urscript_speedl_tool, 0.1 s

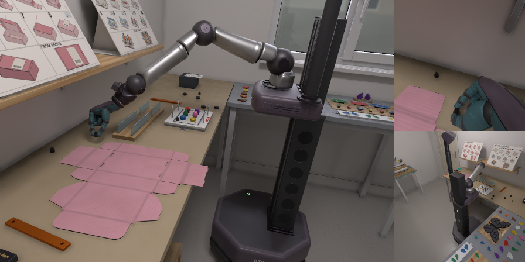R -350 468 944, -11 86 -49, -98 0 22, 3, tips 15 32 125, 16 57 126, 7 44 66, -9 40 59, -21 40 53. Base. Camera 1294, 3 42 91, 100 -7 0

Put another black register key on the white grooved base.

speedl(in_tool([-0.015, -0.144, -0.197, 0.03, 0.01, -0.08]), a=5)
rq_move(255)
set_thumb([0.000, 0.000, 0.000])
set_index([0.000, 0.000, 0.000])
set_middle([0.000, 0.000, 0.000])
set_ring([0.000, 0.000, 0.000])
set_little([0.000, 0.000, 0.000])
set_base([0.000, 0.000, 0.00])
